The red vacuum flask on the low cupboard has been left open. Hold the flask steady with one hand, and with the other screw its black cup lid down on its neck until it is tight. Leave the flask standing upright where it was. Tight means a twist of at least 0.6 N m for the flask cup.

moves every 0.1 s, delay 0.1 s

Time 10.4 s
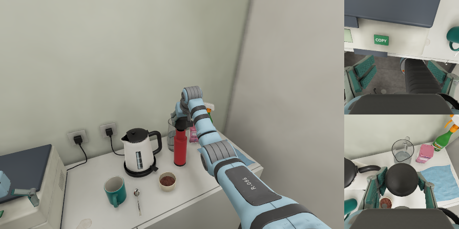C530 R507606419489582557598500519068e528584333 L378622314500600500584500554120e409582266

hold
hold
R500501500
R500503500
R499505499
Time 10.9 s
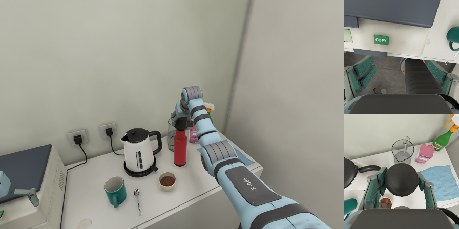C530 R507607418489582557598500519068e528585333 L378622314500600500584500554120e409582266

R499505499
R499505499
R500505500
R500505500
R500505499
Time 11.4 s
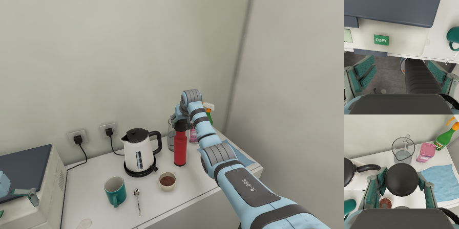C530 R507610418489582556598500519068e528586333 L378622314500600500584500554120e409582266

R500505499
R500505500
R500506500
R500506499
R500505499
